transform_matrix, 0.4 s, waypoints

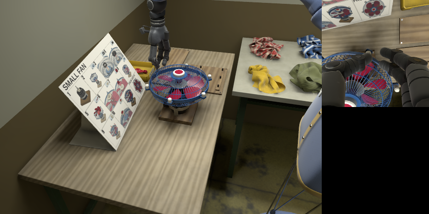R 785 -182 187, 1 1 -100, -7 -100 -2, 15, tips 0 -18 174, 15 19 178, -15 19 178. Base. Camera 316 779 782, 34 -70 -62, -91 -41 -4
matrix: 0.998 -0.068 0.010 0.785 -0.068 -0.998 0.015 -0.182 0.009 -0.015 -1.000 0.187; gripper: 0.015; thumb: 0.000 -0.018 0.174; index: 0.015 0.019 0.178; middle: -0.015 0.019 0.178
base: 0.000 0.000 0.000

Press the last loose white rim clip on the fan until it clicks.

matrix: 0.997 -0.071 0.004 0.785 -0.071 -0.997 -0.003 -0.185 0.004 0.002 -1.000 0.178; gripper: 0.033; thumb: 0.000 -0.035 0.178; index: 0.015 0.029 0.178; middle: -0.015 0.029 0.178
base: 0.000 0.000 0.001
